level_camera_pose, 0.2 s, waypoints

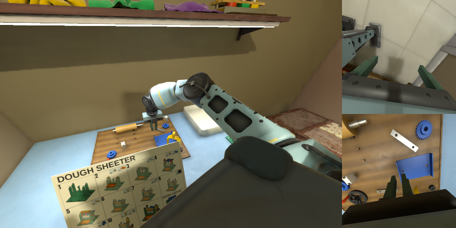R -108 507 536, 0 100 0, 94 0 34, 15. L -256 1026 -286, 1 100 0, -83 0 -55, 110. Base. Camera 1443, 0 59 81, 100 0 0
R473627384500600500594500534015 L436756178501600500417500445110 B500500500

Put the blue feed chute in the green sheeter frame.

R473629384
